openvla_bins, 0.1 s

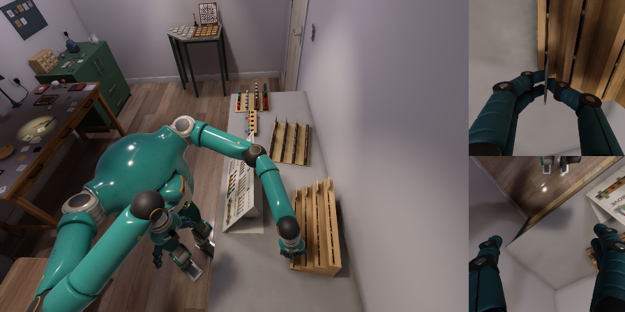R -173 265 686, 9 65 75, 61 -63 47, 126, tips 0 -75 146, 12 74 147, -12 74 147. L 233 385 889, 25 66 71, 95 -2 -32, 0, tips 0 7 144, 12 -7 146, -12 -7 146. Base. Camera 1041, -8 -65 -76

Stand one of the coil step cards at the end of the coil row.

128 128 128 128 128 128 255 128 128 128 128 128 128 128 128 128 127 130 130 128 128 128 0 128 128 128 128 128 128 128 128 128 128 128 128
